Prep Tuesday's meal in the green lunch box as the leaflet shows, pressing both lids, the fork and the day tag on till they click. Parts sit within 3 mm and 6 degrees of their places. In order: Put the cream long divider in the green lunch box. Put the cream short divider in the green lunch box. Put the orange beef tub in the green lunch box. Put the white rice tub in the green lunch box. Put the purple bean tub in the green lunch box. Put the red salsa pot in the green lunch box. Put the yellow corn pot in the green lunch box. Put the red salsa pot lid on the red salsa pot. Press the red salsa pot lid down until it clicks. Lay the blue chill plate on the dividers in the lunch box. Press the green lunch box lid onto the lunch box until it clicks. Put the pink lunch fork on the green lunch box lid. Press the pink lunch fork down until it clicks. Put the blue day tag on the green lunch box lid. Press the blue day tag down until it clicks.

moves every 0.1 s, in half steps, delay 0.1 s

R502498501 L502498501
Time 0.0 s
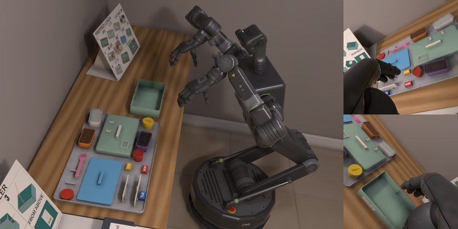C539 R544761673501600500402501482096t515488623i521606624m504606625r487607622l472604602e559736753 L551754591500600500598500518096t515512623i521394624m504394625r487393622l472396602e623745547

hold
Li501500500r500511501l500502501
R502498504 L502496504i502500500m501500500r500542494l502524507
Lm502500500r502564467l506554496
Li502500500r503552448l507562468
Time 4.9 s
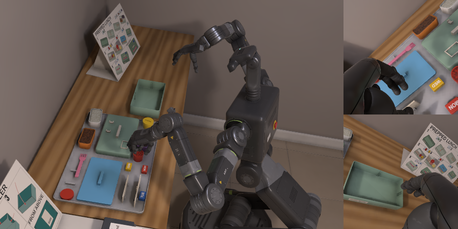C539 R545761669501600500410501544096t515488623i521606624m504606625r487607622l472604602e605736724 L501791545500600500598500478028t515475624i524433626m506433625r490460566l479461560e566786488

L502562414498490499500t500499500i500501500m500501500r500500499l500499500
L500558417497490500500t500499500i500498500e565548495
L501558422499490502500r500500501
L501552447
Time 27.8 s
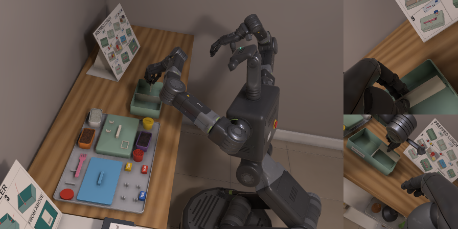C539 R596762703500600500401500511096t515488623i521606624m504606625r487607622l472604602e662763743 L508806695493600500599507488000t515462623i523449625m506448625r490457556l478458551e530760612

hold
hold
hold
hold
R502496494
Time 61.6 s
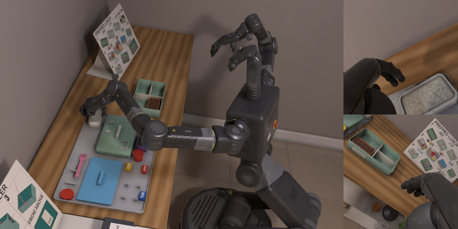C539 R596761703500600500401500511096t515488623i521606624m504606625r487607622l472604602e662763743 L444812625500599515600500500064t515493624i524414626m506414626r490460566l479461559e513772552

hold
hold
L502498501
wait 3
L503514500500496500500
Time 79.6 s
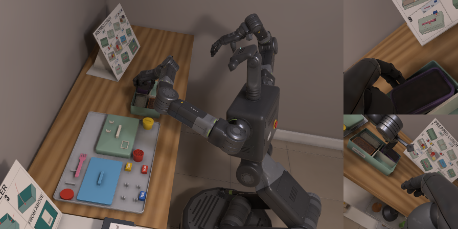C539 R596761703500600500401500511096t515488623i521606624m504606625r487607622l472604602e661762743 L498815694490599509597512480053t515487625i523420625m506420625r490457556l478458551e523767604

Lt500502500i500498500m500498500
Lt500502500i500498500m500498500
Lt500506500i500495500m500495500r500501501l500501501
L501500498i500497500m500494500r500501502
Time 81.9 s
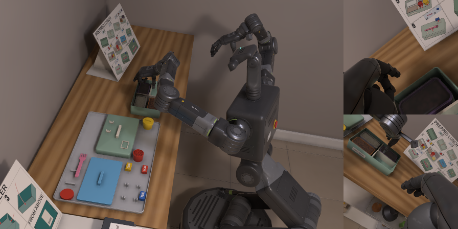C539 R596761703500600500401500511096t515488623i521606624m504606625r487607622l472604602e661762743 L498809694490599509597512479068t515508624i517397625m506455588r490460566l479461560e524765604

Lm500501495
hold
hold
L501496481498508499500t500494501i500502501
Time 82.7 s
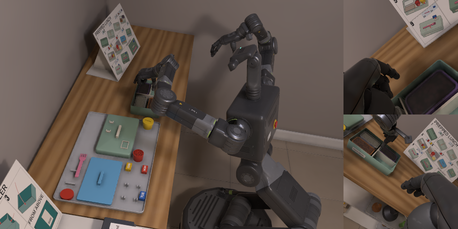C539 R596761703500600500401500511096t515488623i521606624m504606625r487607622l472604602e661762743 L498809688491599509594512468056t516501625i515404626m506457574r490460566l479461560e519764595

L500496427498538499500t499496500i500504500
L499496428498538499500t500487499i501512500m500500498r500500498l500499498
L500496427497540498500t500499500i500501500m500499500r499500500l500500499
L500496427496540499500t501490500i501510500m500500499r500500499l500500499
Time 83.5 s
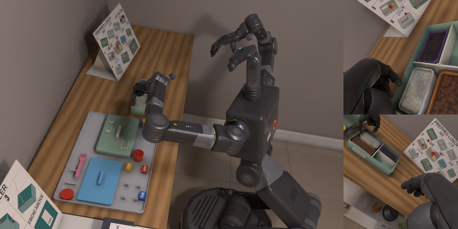C539 R596761703500600500401500511096t515488623i521606624m504606625r487607622l472604602e661763743 L499808658496600509563509423036t515488624i516418626m506456574r490460566l479461559e514767555

L500498427497540498500
L500496427497540500500
L500496427497538500500
L500498427497538500500
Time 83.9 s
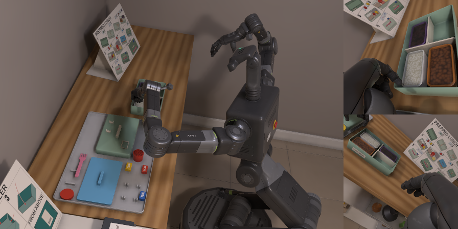C539 R596761703500600500401500511096t515488623i521606624m504606625r487607622l472604602e661763743 L499808643499600508539508408039t515490624i515416626m506456574r490460566l479461560e517770539

L500498427497540500500
L501498430497540500500e521512453
L501498430497540500500e519506462
L499498428497540500500
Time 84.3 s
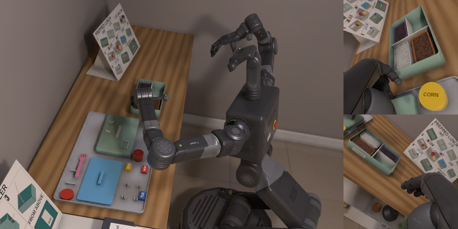C539 R596761702500600500401500511096t515488623i521606624m504606625r487607622l472604602e661763743 L499808628501600506512506401039t515490624i515416626m506456574r490460566l479461560e521774528

L500500427497540500500
L502500428497538500500
L500498427497538500500
L500500427497540500500
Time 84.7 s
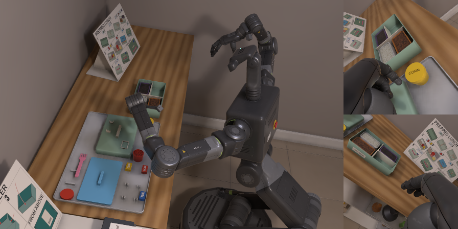C539 R596761702501600500401501511096t515488623i521606624m504606625r487607622l472604602e661763743 L499808614502600505484505401039t515490624i515416626m506456574r490460566l479461560e525776521

L502500428496540502500
L502500428496540502500
L501500430497540500500
L501500430497538500500e508496489
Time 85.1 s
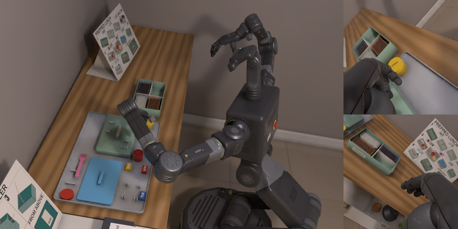C539 R596761702501600500401501511096t515488623i521606624m504606625r487607622l472604602e661763743 L499808598501600502457503410039t515490624i515416626m506456574r490460566l479461560e528778516

L501500430496538502500e508494489
L503500431496538502500e511498488
L501504432496536502500
L503516451499526502500
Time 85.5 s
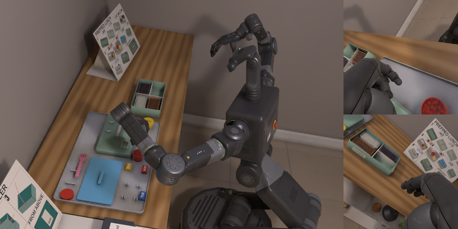C539 R595761702501600500401501511096t515488623i521606624m504606625r487607622l472604602e661763743 L499809584501600501434501425039t515490624i515416626m506456574r490460566l479461560e530777514

L502528470497516500500
L502520487497508500500
L501508496
L502500501500500500500
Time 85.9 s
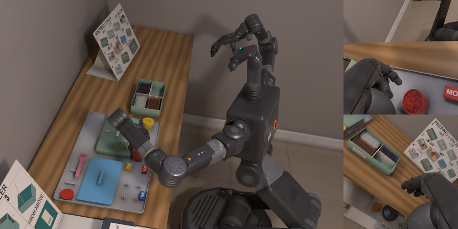C539 R596761702501600500401501511096t515488623i521606624m504606625r487607622l472604602e662762743 L499813576500600500424500435039t515490624i515416626m506456574r490460566l479461560e532779512

hold
hold
L501498498
hold
L503498500
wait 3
L503516502
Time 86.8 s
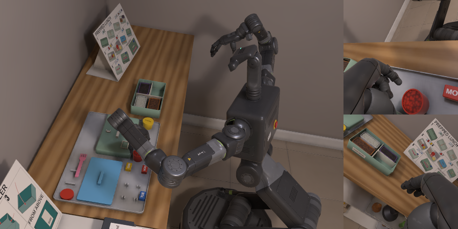C539 R596761702501600500401501511096t515488623i521606624m504606625r487607622l472604602e662762743 L499813577500600500424500435039t515490624i515416626m506456574r490460566l479461560e531779512

L504534501
L504540501
L503532500
L503518500
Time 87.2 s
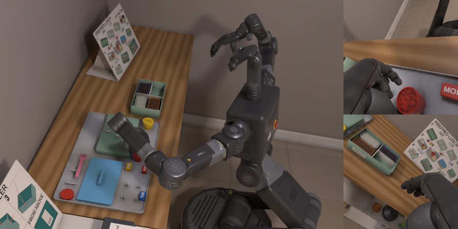C539 R596761702501600500401501511096t515488623i521606624m504606625r487607622l472604602e662762743 L499819577500600500424500435039t515490624i515416626m506456574r490460566l479461560e532780512

hold
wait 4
L502496501
hold
hold
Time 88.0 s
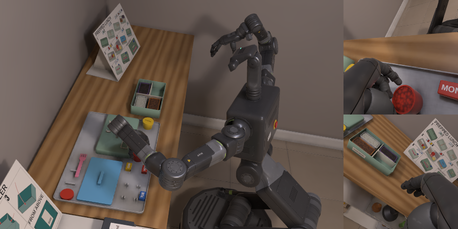C539 R596761702501600500401501511096t515488623i521606624m504606625r487607622l472604602e662762743 L499821577500600500424500435039t515490624i515416626m506456574r490460566l479461560e532781511

hold
Lt500494500i500504500
hold
Li500505500
Lt500496500i500505500
Lt500497500i500505500
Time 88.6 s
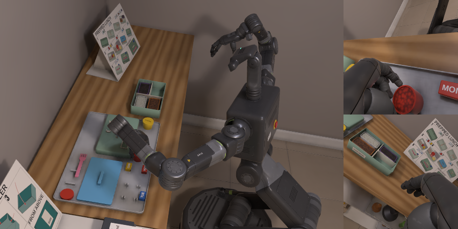C539 R596761702501600500401501511096t515488623i521606624m504606625r487607622l472604602e662762743 L499821577500600500424500435031t515485624i515421626m506456574r490460566l479461560e532781511

Lt500497500i500505500
Lt500501500i500501500
Lt500495500i500506499r500500499l500500499
Lt501489499i501511498m500500497r500500497l500500497
Lt501485497i501514497l501500497
L503484500m500500497r500500497
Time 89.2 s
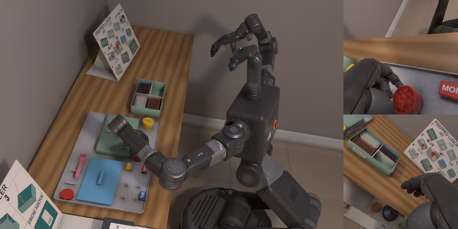C539 R596761702501600500401501511096t515488623i521606624m504606625r487607622l472604602e662762743 L499821577500600500424500435027t515483624i515425625m506456573r490460565l478461559e532781511

L503462500t501485497i502515497m500500497r500500497l501499497
L501434506m500500497
L504412515500496500500m500500497r500500497e488474514
L509418539499488502500m500500497r500500497l500500498e484474518
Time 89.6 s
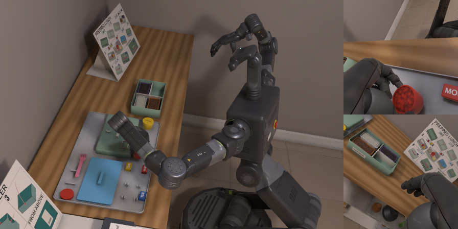C539 R596761702501600500401501511096t515488623i521606624m504606625r487607622l472604602e662762743 L499814577500600500424500435026t515482624i516425625m506456569r490460561l479460555e531780512

L513446571498476503500e480482525
L518474596498468506500i501515497m500500497r500499498l500500498e480484528
L520488607498464506500
L520492607498464506500
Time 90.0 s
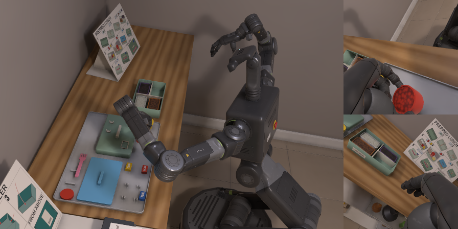C539 R596761702501600500401501511096t515488623i521606624m504606625r487607622l472604602e661763743 L501803590498600498435497424026t515482624i516425625m506456566r491460558l479460553e528775517

L520498607499464504500m500499498r499499499l500499499
L519496609499464504500
L520498610498464506500e471480558
L520496610498464506500r500499499l500499499e471474568
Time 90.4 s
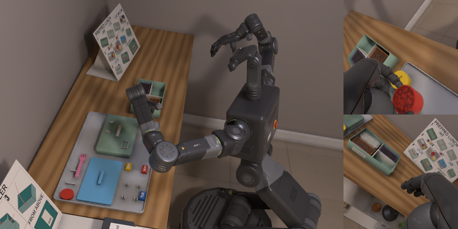C539 R596761702501600500401501511096t515488623i521606624m504606625r487607622l472604602e661763743 L505802613495600495456494410027t515482624i515426625m506456563r490459557l478459552e522773527

L519496609498464506500e475472570
L519496609498462506500e477470581
L519498609497462505500e480470587
L519498609498464503500e485468597
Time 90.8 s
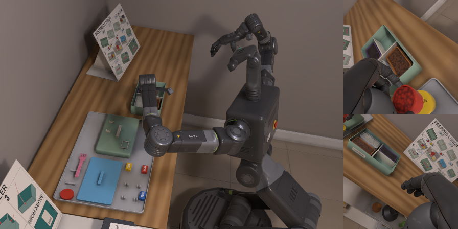C539 R596761703501600500401500511096t515488623i521606624m504606625r487607622l472604602e661763743 L508801635493599491481490402027t515482624i515426625m506455563r490458556l478458551e516767542

L517500608497464505500
L516500605497464505500
L517498608497464505500
L517500608497464505500e516470619
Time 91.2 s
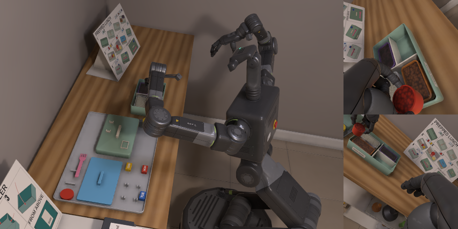C539 R596761703501600500401501511096t515488623i521606624m504606625r487607622l472604602e661763743 L512801658494599486507487401027t515482624i515426625m506455563r490458556l478458551e514760563

L517500608497464505500e526470622
L515500606497464505500e536474621
L515500604497464505500
L511506584498470503500
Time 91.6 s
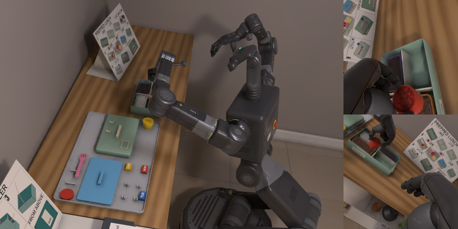C539 R596761703501600500401500511096t515488623i521606624m504606625r487607622l472604602e661763743 L516802680496598481532484407027t515482624i515426625m506455563r490458556l478458551e519755588

L507520552499482502500
L503524524499490502500
hold
hold
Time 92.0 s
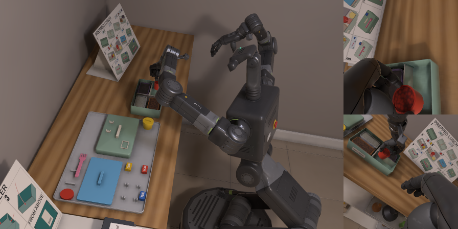C539 R596761703500600500401500511096t515488623i521606624m504606625r487607622l472604602e661762743 L517805693498598479546482413027t515482624i515426625m506455563r490458556l478458551e525755603

hold
hold
L501498498
hold
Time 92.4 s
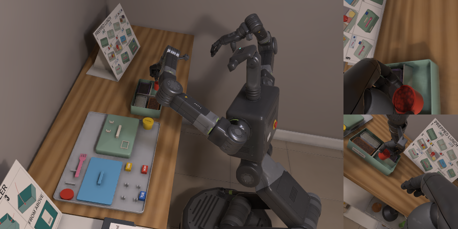C539 R596761703500600500401500511096t515488623i521606624m504606625r487607622l472604602e661762743 L517806694498598479546482413027t515482624i515426625m506455563r490458556l478458551e525755603

L501500496
hold
hold
hold
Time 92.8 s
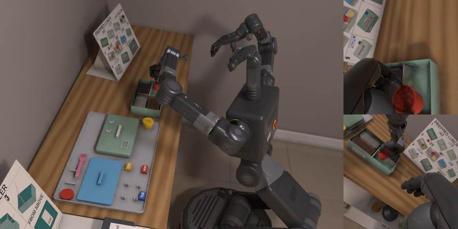C539 R596761703500600500401500511096t515488623i521606624m504606625r487607622l472604602e661763743 L517806693498598479546482413027t515482624i515426625m506455563r490458556l478458551e525756603

L496496495503500500500
L494500491
L494518491503500500500
L499538494
L501552498
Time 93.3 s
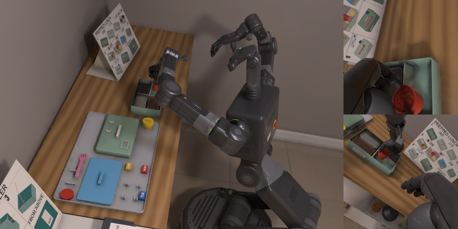C539 R596761703500600500401500511096t515488623i521606624m504606625r487607622l472604602e661762743 L516807692498598480546484413027t515482624i515426625m506455563r490458556l478458551e524757601

L501552498e497522505
L501542498
L502530497
L502516497
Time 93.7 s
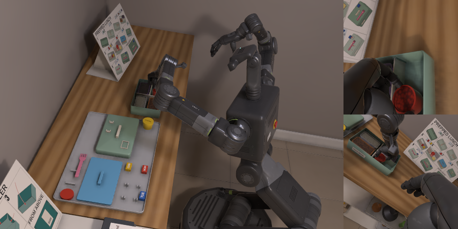C539 R596761703501600500401500511096t515488623i521606624m504606625r487607622l472604602e661762743 L516818693498598480546484413027t515482624i515426625m506455563r490458556l478458551e523761601

hold
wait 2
Lt500492499i501507499
Lt500501500i500501500
Li500499500
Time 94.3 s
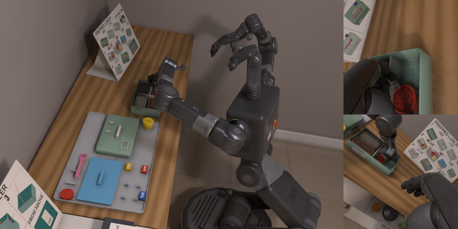C539 R596761703501600500401500511096t515488623i521606624m504606625r487607622l472604602e661762743 L516820693498598481546484413027t515482624i515425625m506455563r490458556l478458551e523762601

Lt500502500i500498500
hold
hold
L501486498
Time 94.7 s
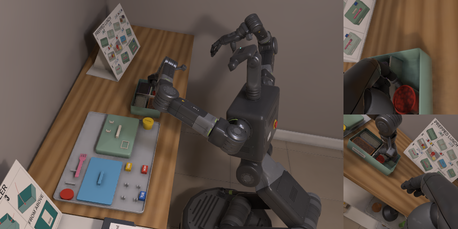C539 R596761703500600500401500511096t515488623i521606624m504606625r487607622l472604602e661762743 L516820693498598481546484413031t515485624i515423625m506455563r490458556l478458551e523762601

L501466498
L501450498
L502448497m500501504r500501504l500501503
L501462496i500499500m500502507
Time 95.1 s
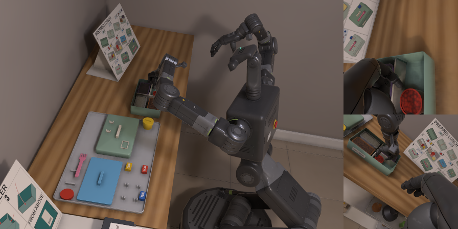C539 R596761703501600500401500511096t515488623i521606624m504606625r487607622l472604602e661762743 L516815693498598481546484413031t515485624i516423625m506455563r490458556l478458551e523760601

L500480497m500501508r500503504l501502506
Lm500500506r500501505l500501503
Lm500499504l500500503
Lm500500503r500499503l500500502
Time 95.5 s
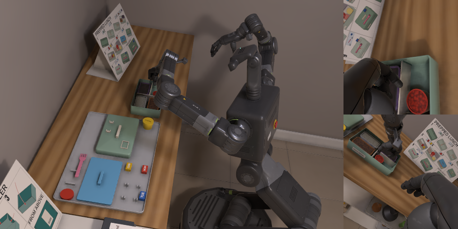C539 R596761703500600500401500511096t515488623i521606624m504606625r487607622l472604602e661762743 L516810692498598481546484413030t515485624i516422625m506457571r490461561l478460556e524758601

L501496498m500500502r500500502
L492488501506500502500r500500502
L480482508515500503500l501500501
L465484515525500506500e489500480
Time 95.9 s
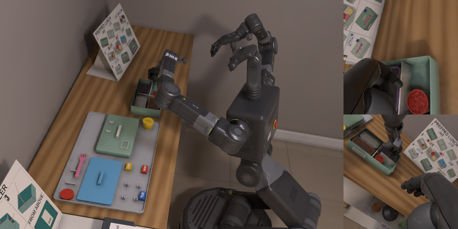C539 R596761703500600500401500511096t515488623i521606624m504606625r487607622l472604602e661762743 L516809693498598482546485413031t515485624i516422625m506457574r490460565l478460558e524758601

L453492521533500509500
L447496523537500509500l500501501
L447496523537500509500
L448502525537500509500
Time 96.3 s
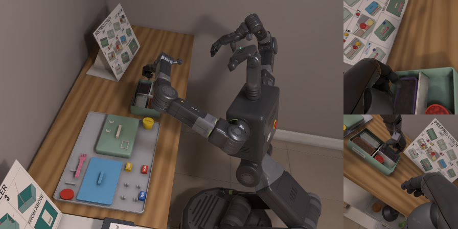C539 R596761703500600500401500511096t515488623i521606624m504606625r487607622l472604602e661762743 L506808698492600503546506412031t515485624i516422625m506457574r490460566l479460559e521760596

L455510522533502509500
L471526514523502506500
L487534505512500504500
L496530499
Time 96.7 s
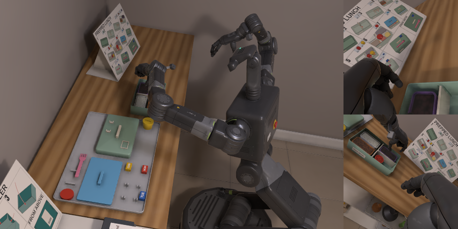C539 R596761703500600500401500511096t515488623i521606624m504606625r487607622l472604602e661762743 L497810704487596524545527415031t515485624i516422625m506457574r490460566l479461559e517768592

L498520499
L499510502
L498506506
L496506509
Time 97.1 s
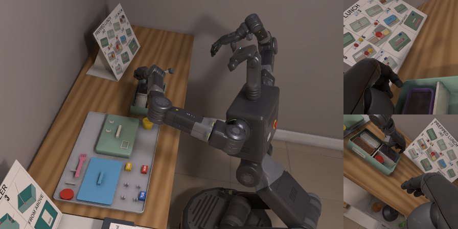C539 R596761703500600500401500511096t515488623i521606624m504606625r487607622l472604602e661762743 L496814704486596526545529416031t515485624i516422625m506457574r490460566l479461559e517771592

L495506511t500500501e506498516
L496502509
L498496506
L498482499500500500500
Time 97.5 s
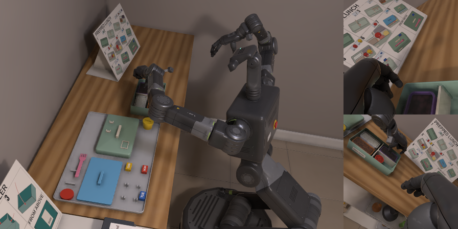C539 R596761703501600500401501511096t515488623i521606624m504606625r487607622l472604602e661763743 L495814706487596526545529415031t515485624i516422625m506457574r490460566l479461559e518770595

L499468492497500500500t501499500
L496466478489500495500
L495476465481500489500
L492486455475500487500
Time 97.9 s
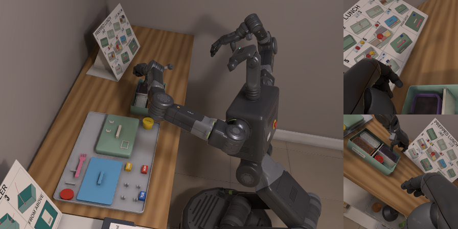C539 R596761703500600500401500511096t515488623i521606624m504606625r487607622l472604602e661763743 L495810705488597522545525414030t515485625i516422625m506457574r490460566l479461559e518768594

L494494454473500486500
L493496461476500488500
L496496470483500490500
L500498483489500495500
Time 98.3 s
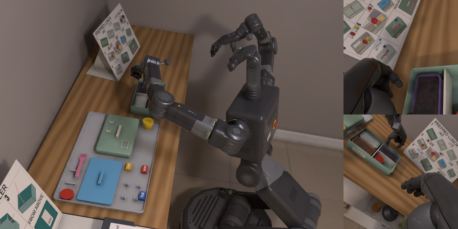C539 R596761703500600500401500511096t515488623i521606624m504606625r487607622l472604602e661763743 L494809696498600505547505412030t515484625i516422625m506457574r490460566l479461559e519765594

L501498491
hold
hold
hold
